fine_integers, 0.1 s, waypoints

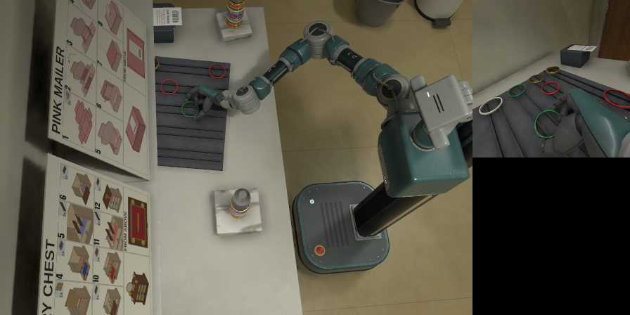R 650 -304 23, 64 24 -73, 35 -94 0, 39, tips 15 10 125, 15 83 126, 6 44 74, -9 40 66, -21 39 60. Base. Camera 687 458 1514, -11 -36 -93, -99 10 8
65025,-30437,2313,-27600,-5035,-11008,3861,1497,985,12464,1469,8333,12567,631,4359,7391,-943,4005,6620,-2110,3903,5986,0,0,0

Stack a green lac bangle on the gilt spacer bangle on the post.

65048,-30413,2420,-27556,-5060,-11149,2203,1499,1414,12464,1468,7811,12567,631,4343,7162,-994,4002,6385,-2115,3906,5732,46,-75,-6
